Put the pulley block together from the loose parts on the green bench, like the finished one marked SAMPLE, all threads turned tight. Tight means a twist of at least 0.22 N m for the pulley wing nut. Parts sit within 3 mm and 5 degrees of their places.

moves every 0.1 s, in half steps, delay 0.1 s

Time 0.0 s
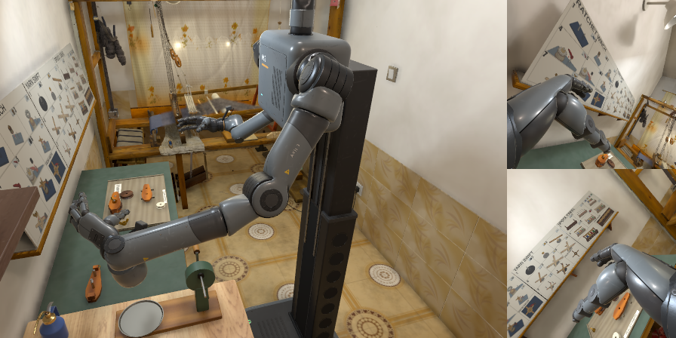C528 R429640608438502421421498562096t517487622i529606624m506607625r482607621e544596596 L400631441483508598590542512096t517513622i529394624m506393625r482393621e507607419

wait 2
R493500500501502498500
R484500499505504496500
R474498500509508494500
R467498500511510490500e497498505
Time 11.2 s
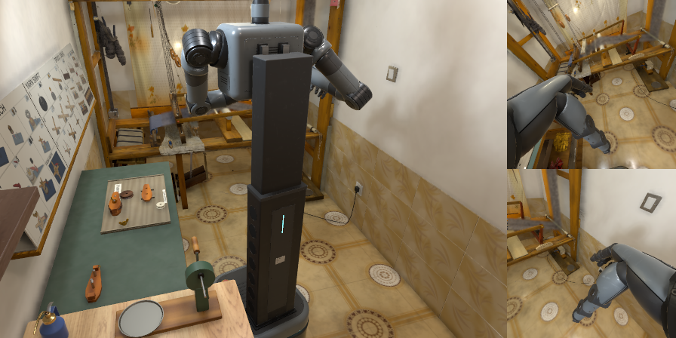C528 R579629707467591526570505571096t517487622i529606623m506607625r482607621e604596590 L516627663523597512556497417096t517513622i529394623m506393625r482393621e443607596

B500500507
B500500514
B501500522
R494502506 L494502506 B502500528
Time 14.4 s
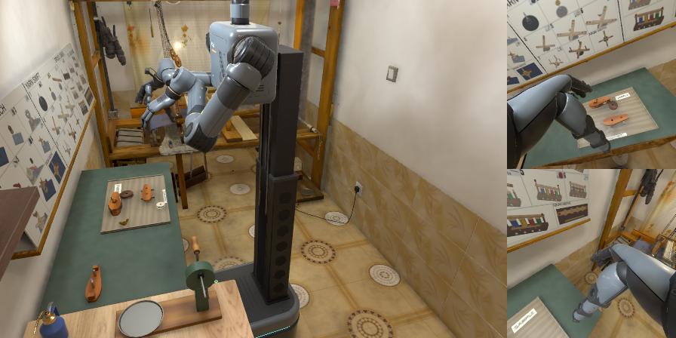C528 R363629649471591469435505576096t517487622i529606623m506607625r482607621e479596664 L401626583490597524587497549096t517513622i529394623m506393625r482393621e462607502

R502500501 L502500501 B503501552
B502501546
B502501541
B502501535
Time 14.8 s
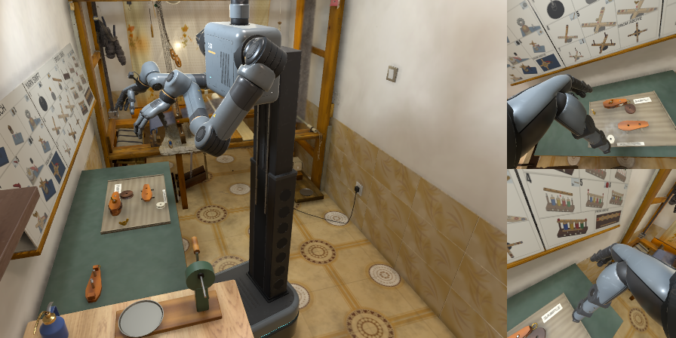C528 R350629625477591465423505564096t517487622i529606623m506607625r482607621e464596659 L399626566486597522578497562096t517513622i529394623m506393625r482393621e471607497

B502501529
R501500503 B501501523
L499500502 B500501517
B500501511
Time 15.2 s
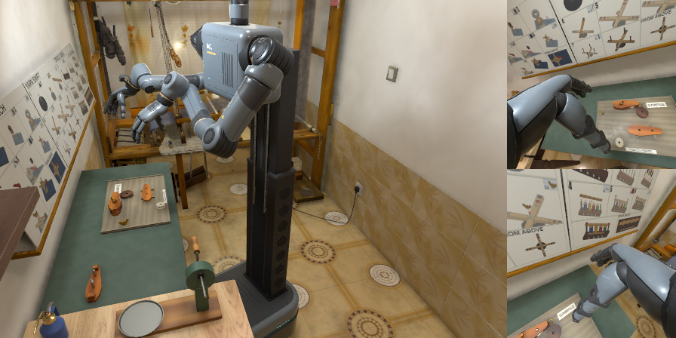C528 R346629614479591464419505559096t517487622i529606623m506607625r482607621e457596656 L398626558485597521574497568096t517513622i529394623m506393625r482393621e475607495

L502498504
hold
L500500500
hold
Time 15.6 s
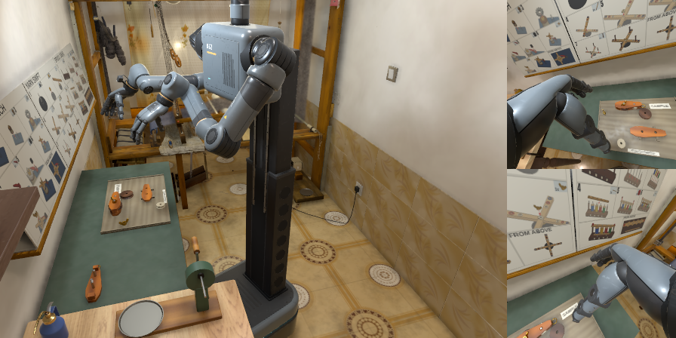C528 R345629612479591463418505558096t517487622i529606623m506607625r482607621e457596656 L399626558484597520573497569096t517513622i529394623m506393625r482393621e476607495

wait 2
R500502500 L500502500 B500500500
R500508500e500510500 L500508500e500510500
R500520500e500520500 L500520500e500520500
R500530500e500532500 L500530500e500532500
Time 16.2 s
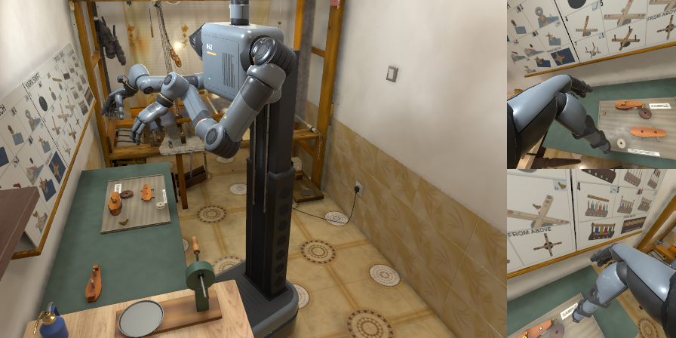C528 R345631612479591463418505558096t517487622i529606623m506607625r482607621e457598656 L399628558484597520573497569096t517513622i529394623m506393625r482393621e476609495

R500538500e500538500 L500538500e500538500
R500546500e501542498 L500546500e503542499
R500550500e502542497 L500550500e503542499
R500546500e501542498 L501546498e503542499
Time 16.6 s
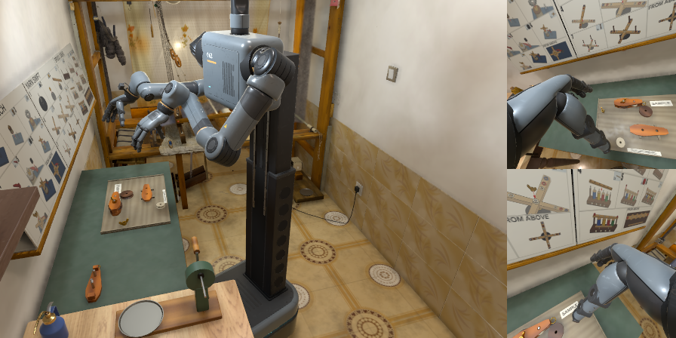C528 R345640612480591463418505558096t517487622i529606623m506607625r482607621e457607656 L399637558484597520573497569096t517513622i529394623m506393625r482393621e476618495

R501540498e500540500 L503540499e500540500
R501538498e500540500 L502538501e500540500
R500536500e500540500 L500538500e498540499
R500540500e500542500 L500540500e500542500
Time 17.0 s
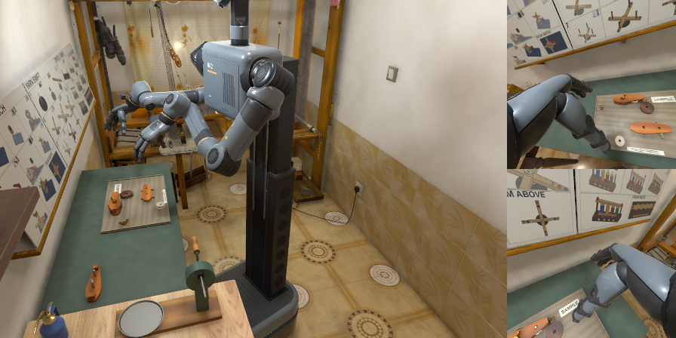C528 R345649612479591463418505557096t517487622i529606623m506607625r482607621e457616656 L399646558484597520573497569096t517513622i529394623m506393625r482393621e476627495

R500542500e500540500 L500540500e500542500
R500544500e500542500 L500542500e500542500
R500542500e500542500 L500542500e500542500
R500538500e500540500 L500540500e500542500
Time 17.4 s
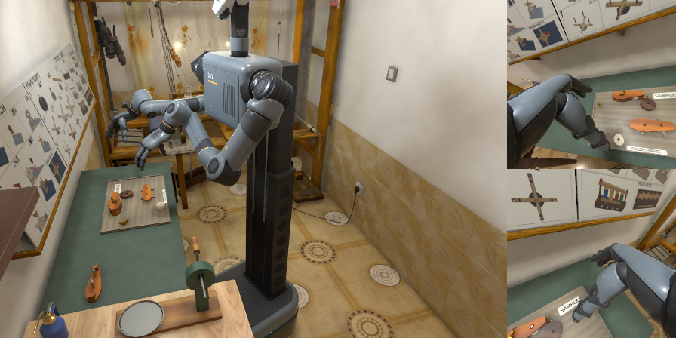C528 R345658612479591463418505558096t517487622i529606623m506607625r482607621e457625656 L399655558484597520573497569096t517513622i529394623m506393625r482393621e476636495

R500538500e500540500 L500538500e500540500
R500538500e500540500 L500538500e500540500
R500540500e500540500 L500540500e500540500
R500540500e500540500 L500540500e500540500
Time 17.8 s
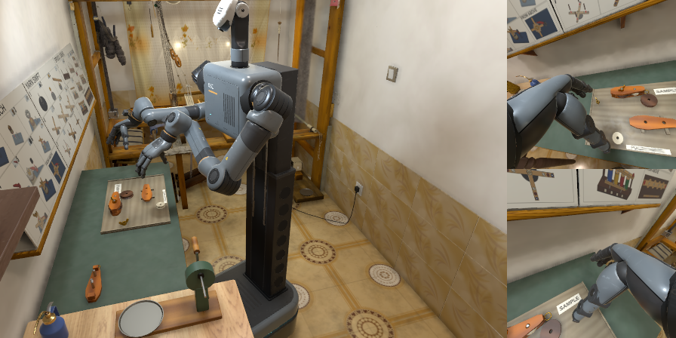C528 R345667612479591463418505558096t517487622i529606623m506607625r482607621e457634656 L399664558484597520573497569096t517513622i529394623m506393625r482393621e476645495

R501538498e500540500 L500538500e500540500
R503538499e500540500 L501538498e500540500
R502538501e499540502 L501538498e498540499
R500532500e498538503 L500532500e496540500
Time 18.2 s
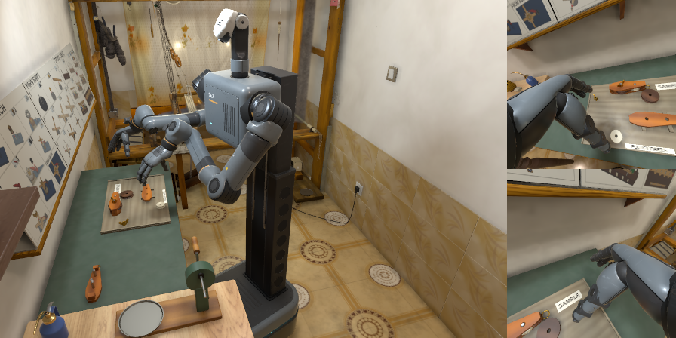C528 R345676612479591463418505558096t517487622i529606623m506607625r482607621e457643656 L399673557484597520573497569096t517513622i529394623m506393625r482393621e476654495

R500522500e496530502 L500522500e496530502
Le499514502
hold
hold
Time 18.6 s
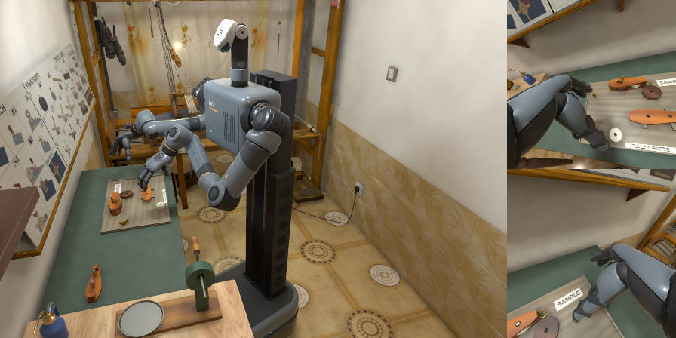C528 R345679612479591463418505558096t517487622i529606623m506607625r482607621e457646656 L399677558484597520573497569096t517513622i529394623m506393625r482393621e476658495

hold
L500502500
hold
Lm500503500
Lm500519498r501513502
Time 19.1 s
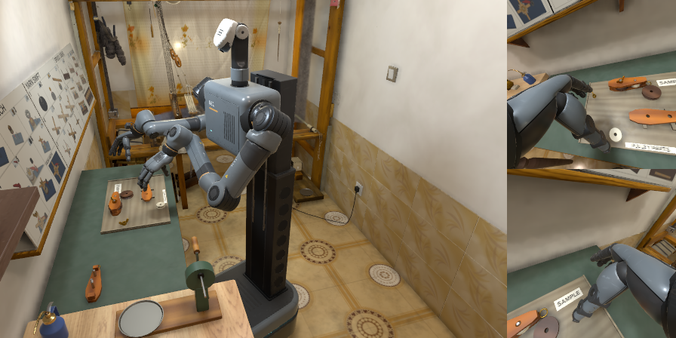C528 R345680612479591463418505558096t517487622i529606623m506607625r482607621e457646656 L399677558484597520573497569096t517513622i529394623m506394625r482393621e476658495

Lm500547484r504545493
Li500501500m500556461r505560469
Lm500540455r503548451
Lm500516468r501522455
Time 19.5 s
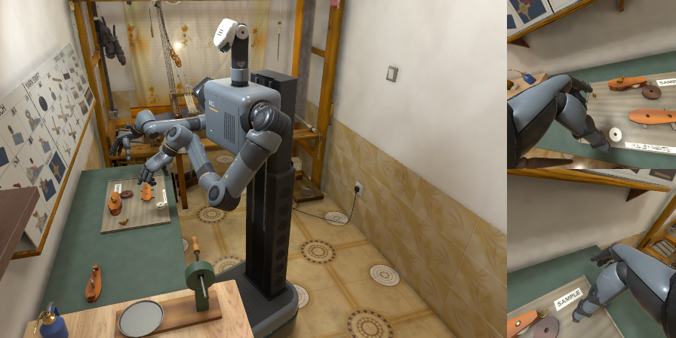C528 R345680612479591463418505558096t517487622i529606623m506607625r482607621e457646656 L399677558484597520573497569071t517513622i529395624m506455583r487458583e476658495

hold
Lm500501496
Lr500500497
Rm500497500 Lm500500499
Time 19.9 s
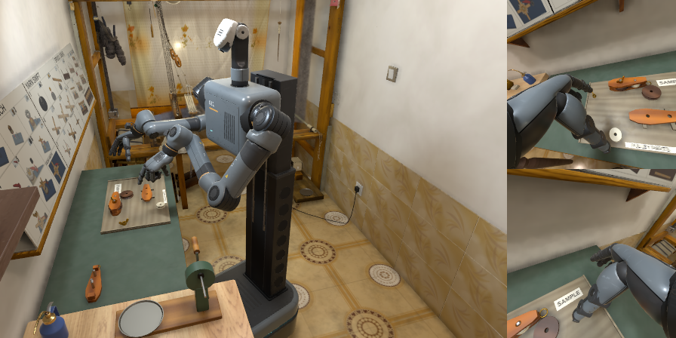C528 R345680612479591463418505558096t517487622i529606623m506607625r482607621e457646656 L399677558484597520573497569071t517513622i529395624m506456575r487460567e476658495

Rm500480498r501487502
Rm500453484r503461495
Ri500499500m500444461r505440469
Rm500460455r504449451
Rm500484468r501475455
